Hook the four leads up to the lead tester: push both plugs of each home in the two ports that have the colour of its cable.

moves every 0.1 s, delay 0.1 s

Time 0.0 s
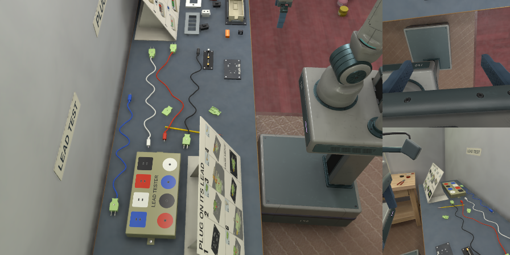C557 R579736525500600500507500600110e649649481

hold
R500498500
R500491500e500491500
R500483500e499482500
R500477500e500478500
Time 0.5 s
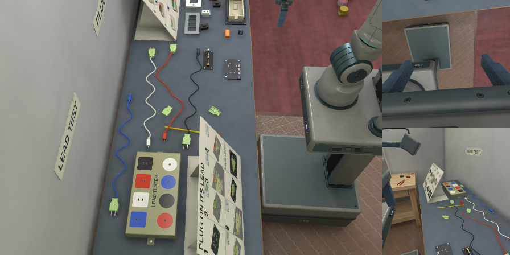C557 R579733525500600500507500600110e649647481

R500475500e502479500
R500475500e501479500
R500478500e500479500
R500480500e500479500
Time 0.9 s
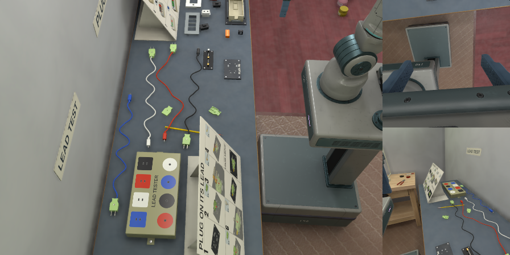C557 R579722525500600500507500600110e650638481

R500480500e500479500
R500482500e499479500
R500488500e497481500
hold
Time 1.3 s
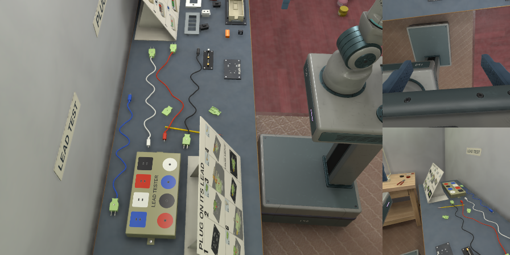C557 R579714525500600500507500600110e649629481

hold
hold
hold
hold
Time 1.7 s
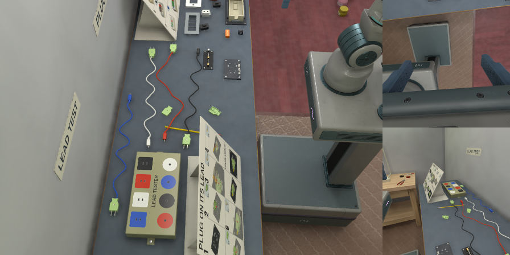C557 R579714525500600500507500600110e649626481

B500500502
B502500509
B506500521
B509500535
R498500499 B512501547
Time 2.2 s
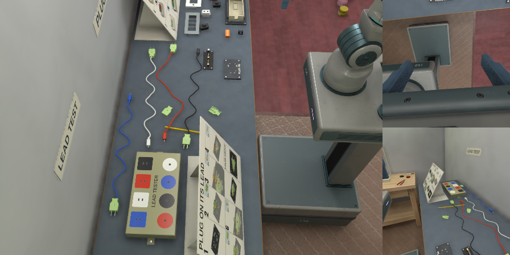C557 R577713524500600500504500600110e648626481

B514501557
B517501564
B518501569
B519501575
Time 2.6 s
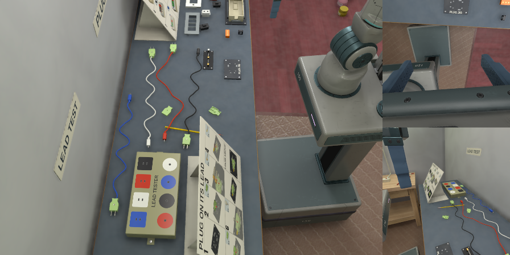C557 R563713511500600500488500599110e640626480

B520502578
B520502579
B520502576
B519501571
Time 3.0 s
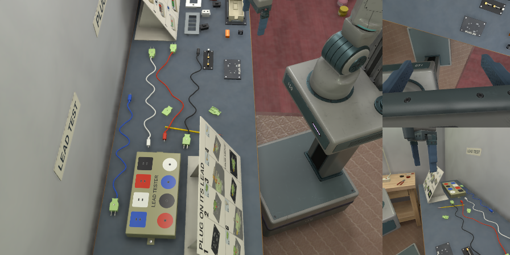C557 R548714490500600500466500594110e630626477

B517501566
B515501559
B513501551
B510501539
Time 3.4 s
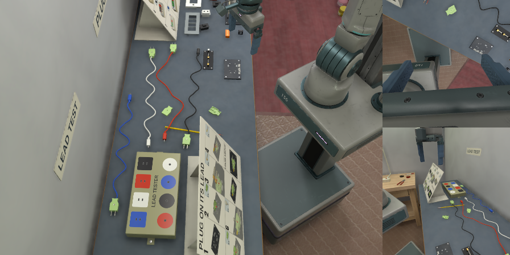C557 R538714469500600500447500585110e621626473

B507501527
R501500501 B504500514
B505500504
R500500501 B515500500
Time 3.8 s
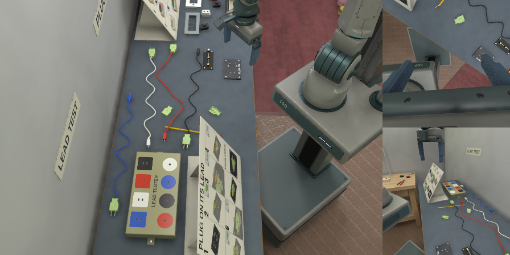C557 R536714459500600501440500580110e618626470

B530500499
B539500499
B538500499
B527500499
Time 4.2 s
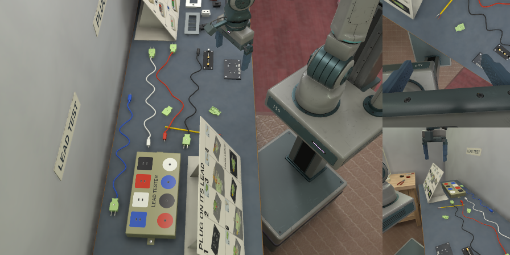C557 R527714452500600500440500580110e610626464

hold
hold
hold
hold
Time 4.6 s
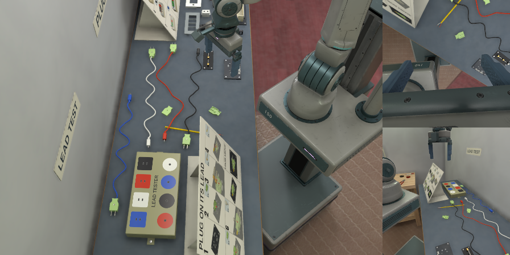C557 R522714448500600501440500580110e604626460

hold
hold
hold
hold
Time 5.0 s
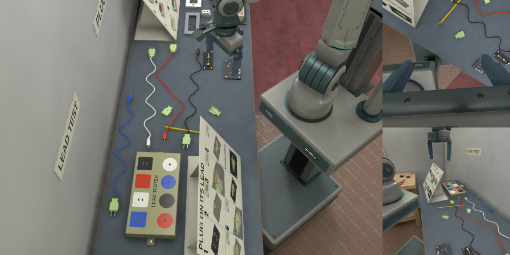C557 R522714449500600500440500580110e604626460

R497503498500502499500
R495506495499504499500
R490511491498508498500
R486516487497512496500
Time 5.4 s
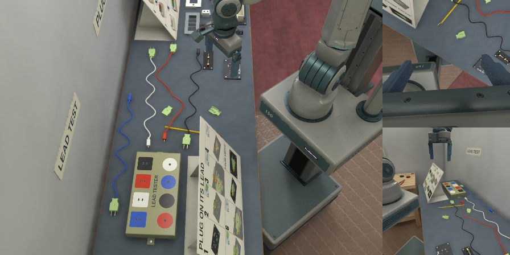C557 R521715447501600500442501582110e602626458

R481520483496515495500
R478523481495517495500
R478524481495517495500
R477523481495517496500
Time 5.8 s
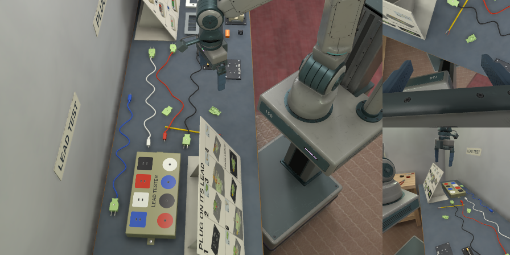C557 R513723441507600493461509592110e588626443

R477523481495518495500
R478523480495518495500
R477523480495517495500
R477523480495517495500
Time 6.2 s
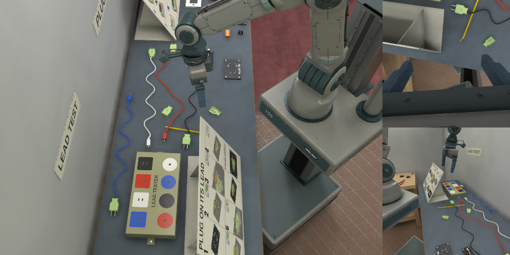C557 R504733432512598484488518598110e571631428

R477522480495518495500
R477522480495518495500
R477522480495517495500
R477522479495517495500e472521485
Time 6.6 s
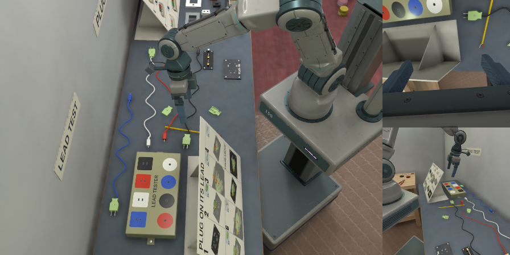C557 R493743424514595473516525596110e556639420

R477522479495518495500e474522486
R476522479495518496500
R476521480495517496500
R476521480495517495500
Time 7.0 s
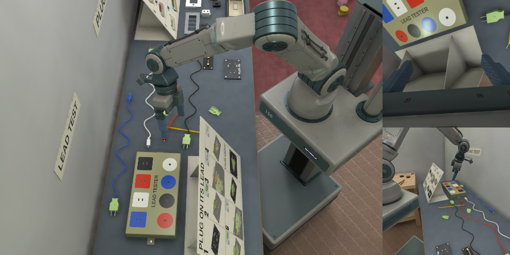C557 R483753415513592463542529586110e544648414

R476522480494518495500
R476522480495518495481
R475521480495518495500
R475521479495517495460
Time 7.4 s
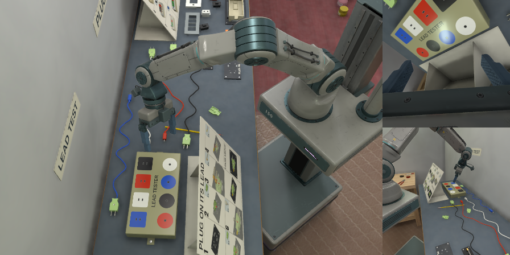C557 R473762406509588453565530570108e535658412

R475521480495517495460e483524493
R475521480495518495479
R475521480495518495500
R475521481495518496500
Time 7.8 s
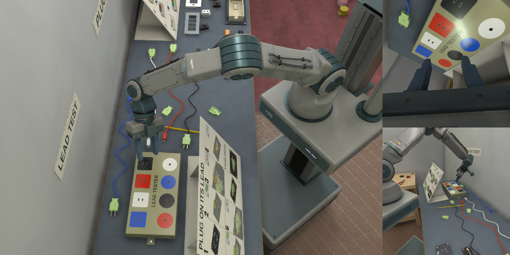C557 R462771397503584446583528548047e527668409

R475522481495518496500
R476522481495517495500
R475522481495517495500
R475522482495518495500
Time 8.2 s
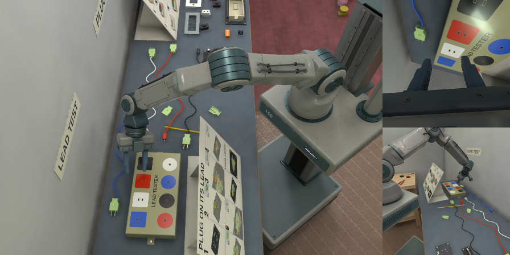C557 R451781389494580440594524522047e521678408

R476522481495518495500e491526494
R476523482496516496500
R479522484497513497500
R483518487497510497500
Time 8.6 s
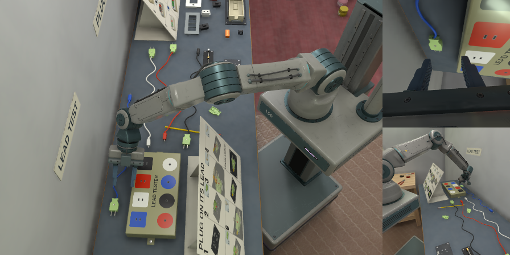C557 R440791381484577438598517496047e517690407

R489513492498506498500
R493508496499503500500
R497503498
hold
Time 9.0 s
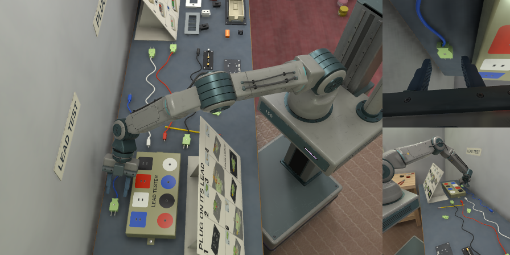C557 R434797377480575437598514485047e514697407

hold
R500500500
R499501500500500500497
R498505498
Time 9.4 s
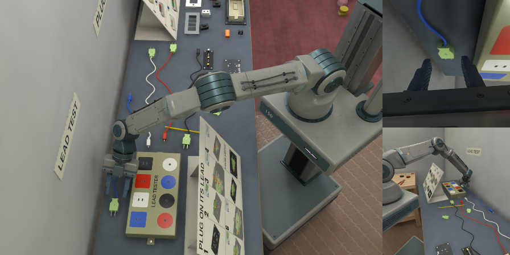C557 R434797377479575437598514485046e514697406

R496509497500500500497
R495513496
R495515496
R498513498
